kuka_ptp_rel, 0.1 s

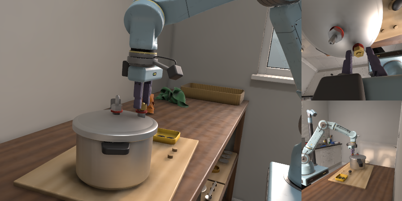R joints -35 27 0 89 -21 75 15, 494 300 195, 1 0 -100, -2 -100 0, 32. Torso joints 487. Camera 220 852 335, 40 -89 -21, -90 -42 8

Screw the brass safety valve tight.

PTP_REL {A1 1.94, A2 -0.47, A3 2.76, A4 0.89, A5 -0.94, A6 -0.55, A7 -10.54}
